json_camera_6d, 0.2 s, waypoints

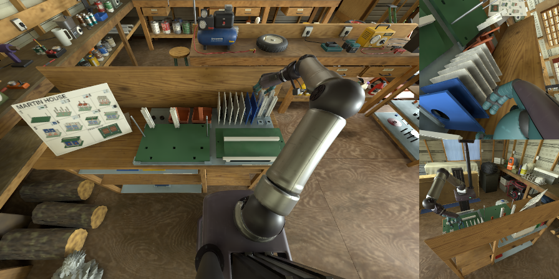R 291 -267 788, -1 15 99, -100 0 -1, 35, tips 15 21 124, 24 72 125, 7 72 125, -10 40 66, -22 39 60. Base. Head 0 56. Camera 725, 0 -56 -83
{"arm": {"position": [0.291, -0.267, 0.788], "rotation": [-0.002, 0.988, -0.154, -1.000, -0.003, -0.007], "gripper": 0.035, "thumb": [0.015, 0.021, 0.124], "index": [0.024, 0.072, 0.125], "middle": [0.007, 0.072, 0.125], "ring": [-0.010, 0.040, 0.066], "little": [-0.022, 0.039, 0.060]}, "base": [0.000, 0.000, 0.000], "head": [0.000, 0.977]}

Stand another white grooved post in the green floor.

{"arm": {"position": [0.331, -0.263, 0.810], "rotation": [0.001, 0.988, -0.156, -1.000, 0.001, 0.000], "gripper": 0.035, "thumb": [0.015, 0.021, 0.124], "index": [0.023, 0.072, 0.125], "middle": [0.007, 0.072, 0.125], "ring": [-0.010, 0.040, 0.065], "little": [-0.022, 0.039, 0.060]}, "base": [0.000, 0.000, 0.000], "head": [0.000, 0.977]}
